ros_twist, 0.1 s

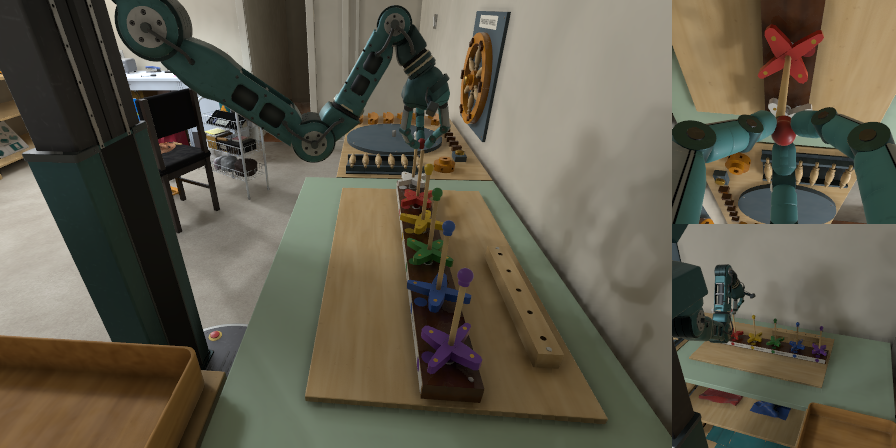R 578 128 217, 6 23 -97, -90 44 4, 14, tips 0 -15 152, 13 7 152, -13 8 152. Base. Camera 476 -694 476, -10 85 -51, 99 11 -1

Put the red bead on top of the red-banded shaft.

twist: {linear: {x: 0.001, y: 0.005, z: 0.004}, angular: {x: 0.00, y: 0.00, z: 0.00}}
gripper: {position: 0.001}
thumb: {thumb_x: 0.000, thumb_y: 0.000, thumb_z: 0.000}
index: {index_x: 0.000, index_y: 0.000, index_z: 0.000}
middle: {middle_x: 0.000, middle_y: 0.000, middle_z: 0.000}
cmd_vel: {linear: {x: 0.000, y: 0.000}, angular: {z: 0.00}}
